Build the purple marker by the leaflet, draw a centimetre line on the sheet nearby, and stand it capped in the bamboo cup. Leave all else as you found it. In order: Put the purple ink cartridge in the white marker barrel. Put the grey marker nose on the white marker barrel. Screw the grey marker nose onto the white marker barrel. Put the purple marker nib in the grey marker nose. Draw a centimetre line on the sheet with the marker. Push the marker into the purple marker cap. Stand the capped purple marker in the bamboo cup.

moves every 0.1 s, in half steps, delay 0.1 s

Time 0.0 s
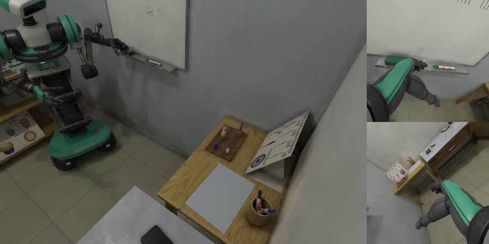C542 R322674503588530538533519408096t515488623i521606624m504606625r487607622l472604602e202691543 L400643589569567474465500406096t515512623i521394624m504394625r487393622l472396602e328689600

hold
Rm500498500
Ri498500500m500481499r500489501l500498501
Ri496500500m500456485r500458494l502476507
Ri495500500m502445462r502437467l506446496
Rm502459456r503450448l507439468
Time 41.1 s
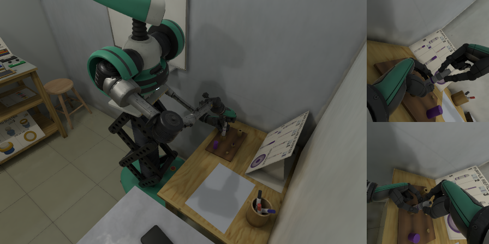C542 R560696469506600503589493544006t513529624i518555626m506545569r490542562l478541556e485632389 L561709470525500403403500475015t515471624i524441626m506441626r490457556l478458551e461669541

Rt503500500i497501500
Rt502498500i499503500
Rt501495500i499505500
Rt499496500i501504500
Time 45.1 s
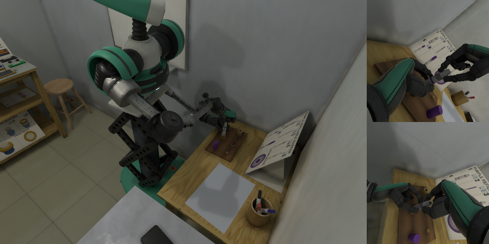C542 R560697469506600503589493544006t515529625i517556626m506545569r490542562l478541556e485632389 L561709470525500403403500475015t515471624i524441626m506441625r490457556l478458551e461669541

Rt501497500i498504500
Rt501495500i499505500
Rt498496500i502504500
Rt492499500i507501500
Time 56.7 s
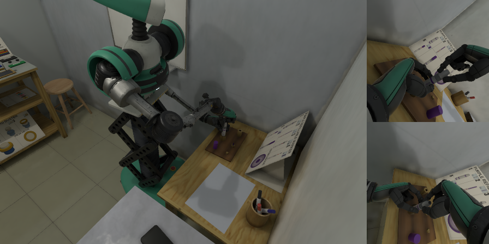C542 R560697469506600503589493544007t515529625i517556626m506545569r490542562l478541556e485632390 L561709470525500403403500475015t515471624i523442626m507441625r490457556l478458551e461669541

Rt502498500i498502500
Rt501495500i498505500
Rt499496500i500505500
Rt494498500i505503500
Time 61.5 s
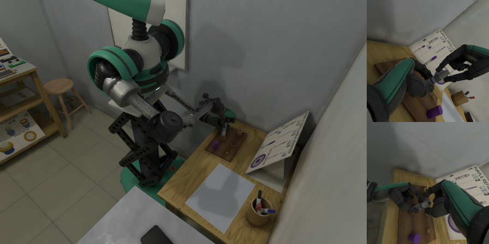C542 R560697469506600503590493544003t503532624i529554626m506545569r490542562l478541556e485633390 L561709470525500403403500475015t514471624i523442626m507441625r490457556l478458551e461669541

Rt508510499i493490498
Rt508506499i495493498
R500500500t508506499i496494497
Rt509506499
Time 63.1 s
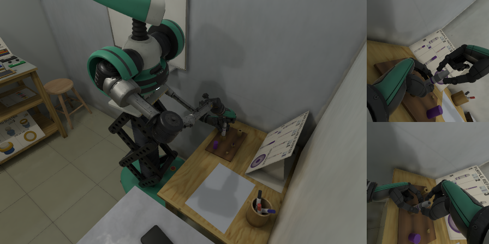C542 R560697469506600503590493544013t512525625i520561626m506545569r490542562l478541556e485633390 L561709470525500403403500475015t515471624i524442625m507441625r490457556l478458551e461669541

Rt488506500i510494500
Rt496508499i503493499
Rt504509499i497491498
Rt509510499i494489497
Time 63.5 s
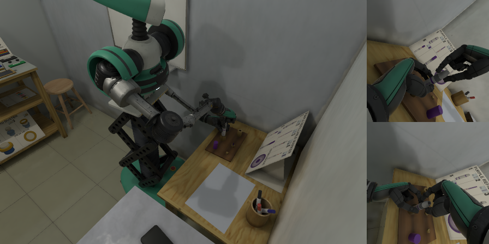C542 R560697469506600503590493544001t503533624i528552626m506545569r490542562l478541556e485633390 L561709470525500403403500475015t515471624i524442625m507441625r490457556l478458551e461669541

Rt509506499i495492498 Lt502483495
Rt508506499
Rt509506499i496494498
Ri495494497
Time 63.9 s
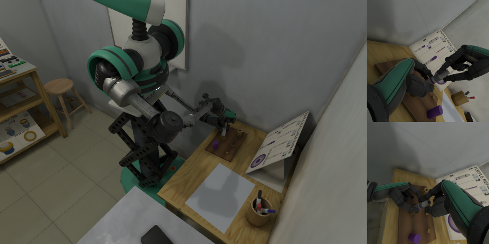C542 R560697469506600503589493544001t506532625i526552626m506545569r490542562l478541556e485633390 L561709470525500403403500475015t515471624i524442625m507441625r490457556l478458551e461669541

Rt509507498
Rt510508498i495494497
Rt510509497i495493497
Rt509510497
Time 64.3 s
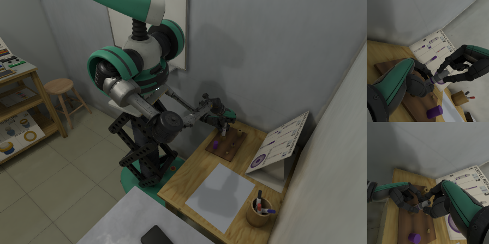C542 R560697469506600503589493544006t511529625i520556627m506545569r490542562l478541556e485633390 L561709470525500403403500475015t515471624i524442625m507441625r490457556l478458551e461669541

Rt508510497i498491497
Rt503500500i498501500
Rt502497500i499503500
Rt501496499i499504499
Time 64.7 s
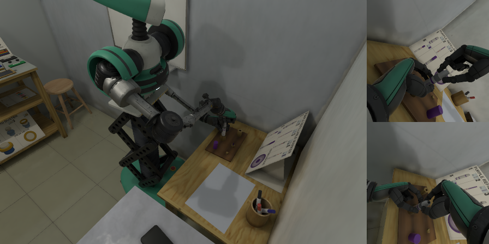C542 R560697469506600503589493544009t516527625i516558627m506545569r490542562l478541556e485633390 L561709470525500403403500475015t515471624i524442625m507441625r490457556l478458551e461669541

Rt498497499i501503499
R500500500t492500500i507501500
Rt487504500i511498500
Rt488507500i512494500
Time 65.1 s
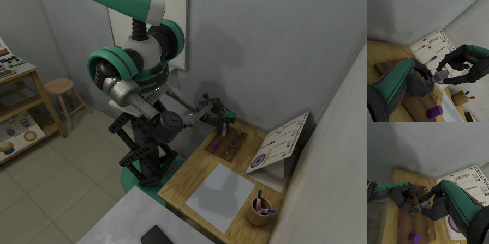C542 R560697469506600503590493544012t509526624i523560626m506545569r490542562l478541556e485633390 L561709470525500403403500475015t515471624i524442625m507441625r490457556l478458551e461669541

Rt493507500i506493500
Rt501508500i499492499
Rt507509499i494490497
Rt509510499i494490497
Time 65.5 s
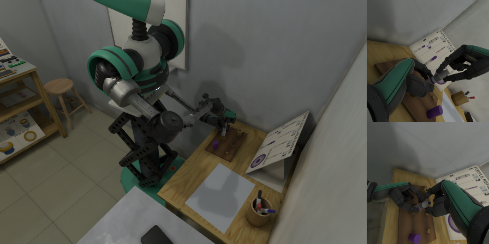C542 R560697469506600503590493544000t504533625i527551626m506545569r490542562l478541556e485633390 L561709470525500403403500475015t515471624i524442625m507441625r490457556l478458551e461669541

Rt509506499i496494498
hold
Rt509506498i496494497
Rt509507498i495494497
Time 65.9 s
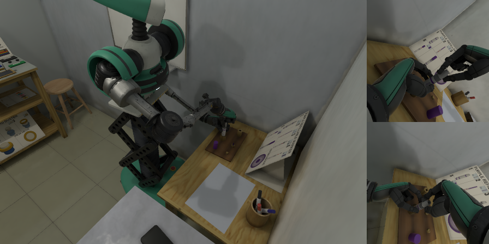C542 R560697469506600503589493544002t506532625i525552626m506545569r490542562l478541556e485633390 L561709470525500403403500475015t515471624i524442625m507441625r490457556l478458551e461669541

Rt510507498i495494497
Rt510508498i496493497
Rt509510497i496492497
Rt508510497
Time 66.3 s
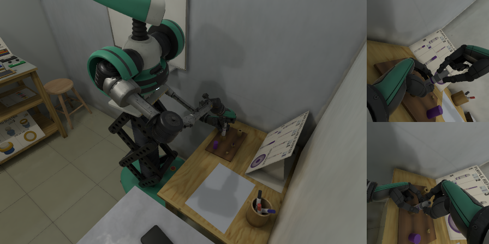C542 R560697469506600503589493544006t512529625i519555626m506545569r490542562l478541556e485633390 L561709470525500403403500475015t515471624i524442625m507441625r490457556l478458551e461669541

Rt507511497
Rt504498500i499503500
Rt503496500i499506500
Rt501496500i500506500
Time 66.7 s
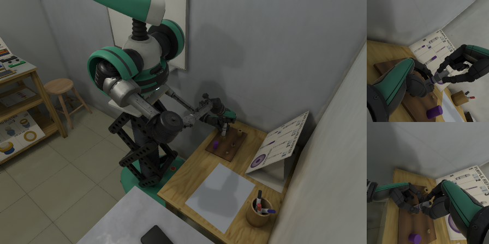C542 R560697469506600504589493544009t516527624i516558626m506545569r490542562l478541556e485633390 L561709470525500403403500475015t515471624i524442625m507441625r490457556l478458551e461669541

Rt495498500i505503500
Rt489502500i510499500
Rt487505500i512495500
Rt490507500i508493500
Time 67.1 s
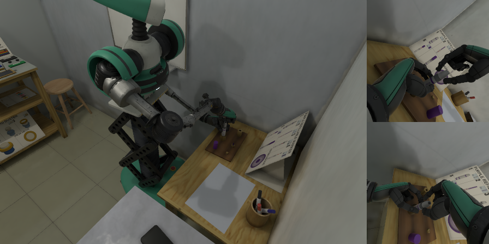C542 R560697469506600503590493544010t506527625i526559626m506545569r490542562l478541556e485633390 L561709470525500403403500475015t515471624i524442625m507441625r490457556l478458551e461669541

Rt498508499i502492499
Rt505509499i496490498
Rt509510499i494489497
Rt509506500i495493498
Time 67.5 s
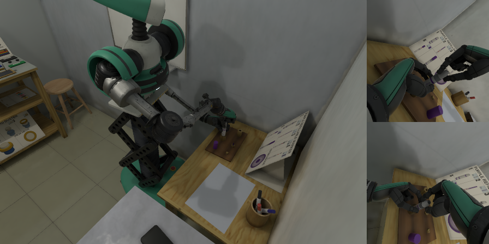C542 R560697469506600503590493544000t505533624i527551626m506545569r490542562l478541556e485633390 L561709470525500403403500475015t515471624i524442625m507441625r490457556l478458551e461669541

hold
R500500500t508506499
Rt509507498i495494497
Rt510507498
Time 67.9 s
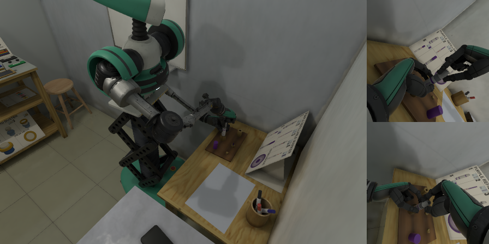C542 R560697469506600503589493544001t506532625i524552626m506545569r490542562l478541556e485633390 L561709470525500403403500475015t515471624i524442625m507441625r490457556l478458551e461669541

Rt511507498i495494497
Rt512508498i496494497
Rt511509497i496493497
Rt510510497
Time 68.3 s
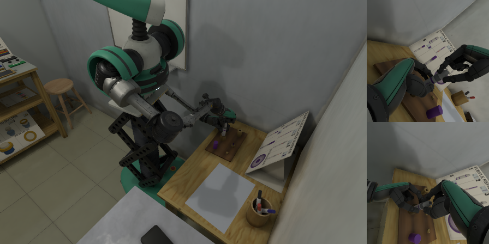C542 R560697470506600504589493544003t514531624i518553626m506545569r490542562l478541556e485633390 L561709470525500403403500475015t515471624i524441626m507441625r490457556l478458551e461669541

Rt502498500i497504501
Rt499492501i498508501
Rt499491501i499508501
R500500497t496494500i503505500
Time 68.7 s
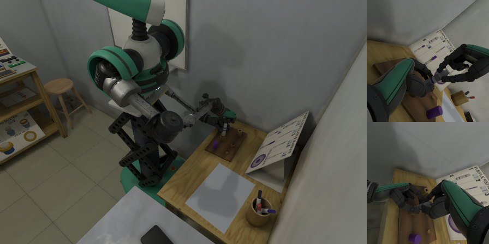C542 R560697469506600503590493544010t517527624i516559626m506545569r490542562l478541556e485633390 L561709470525500403403500475015t515471624i524442625m507441625r490457556l478458551e461669541

Rt490499500i508501500
Rt487504500i512496500
Rt488507500i511494500
Rt495508500i505493500
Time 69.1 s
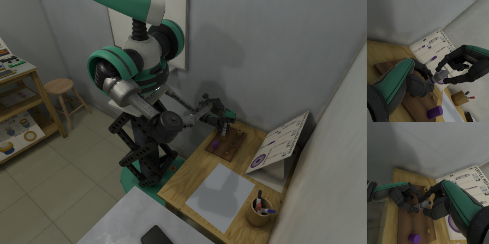C542 R560698469506600503590493544008t504528624i528558627m506545569r490542562l478541556e485633390 L561709470525500403403500475015t515471624i524442625m507441625r490457556l478458551e461669541

Rt502509499i498491498
Rt508510499i494489497
Rt509507499i494492497
hold
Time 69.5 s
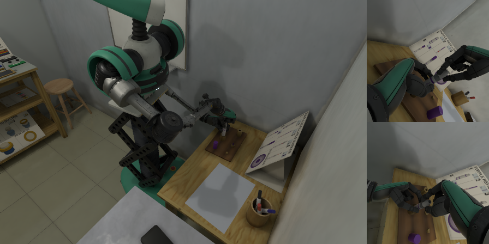C542 R560698469506600503590493544000t505534624i526551626m506545569r490542562l478541556e485633390 L561709470525500403403500475015t515471624i524441625m507441625r490457556l478458551e461669541

Rt508505499
Rt508506499i496495498
Rt509506498
Rt510507498i495495497
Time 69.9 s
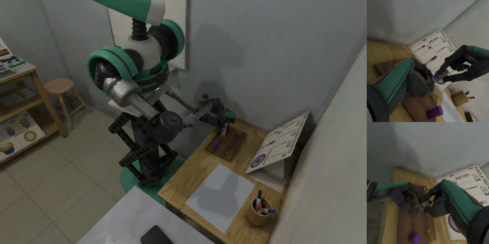C542 R560698469506600504589493544002t507532624i523552626m506545569r490542562l478541556e485633390 L561709470525500403403500475015t515471624i524441626m507441625r490457556l478458551e461669541

Rt510508498i495495497
Rt510509497
hold
Rt500496500i498505501
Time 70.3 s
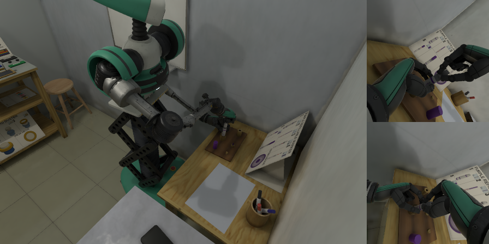C542 R559698470506600504589493544000t519536623i518551625m506545569r490542562l478541556e485633390 L561709470525500403403500475015t515471624i524441626m507441625r490457556l478458551e461669540

Rt498491501i498508501
Rt498489501i498510501
R500500497t497493501i500506501
Rt493497500i506502500
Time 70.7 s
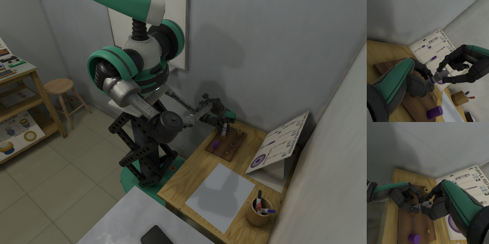C542 R560698469506600503590493544012t517526624i516561626m506545569r490542562l478541556e485633390 L561709470525500403403500475015t515471624i524442625m507441625r490457556l478458551e461669541

Rt488502500i511497500
Rt487506500i512494500
Rt491507500i507493500
Rt499508500i500492499
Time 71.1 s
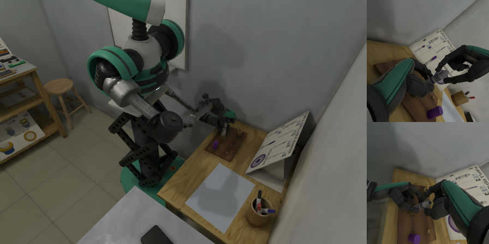C542 R560698469506600503590493544006t503530624i529556626m506545569r490542562l478541556e485633390 L561709470525500403403500475015t515471624i524442625m507441625r490457556l478458551e461669541

Rt506510500i495490498
Rt509510499i494490497
Rt509506499i496494498
Ri496495498
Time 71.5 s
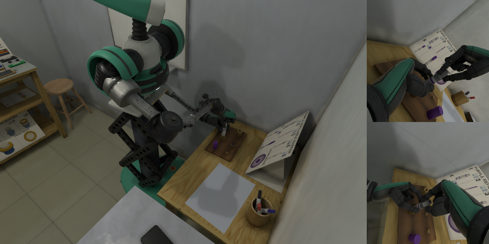C542 R560698469506600503590493544000t505534625i526550626m506545569r490542562l478541556e485633390 L561709470525500403403500475015t515471624i524441625m507441625r490457556l478458551e461669541

Rt509505499i496495498
Ri496495497
Rt509507498i495495497
Rt509507497
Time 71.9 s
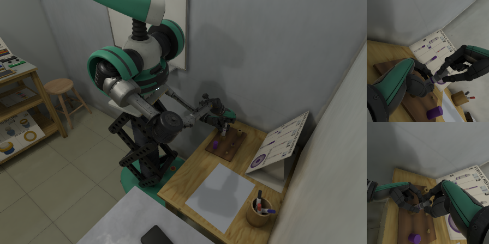C542 R560698469506600504589493544001t509532625i522551625m506545569r490542562l478541556e485633390 L561709470525500403403500475015t515471624i524441626m507441625r490457556l478458551e461669541

Rt509508497i496495498
Rt506507497i497496498
hold
Rt499493501i498507501
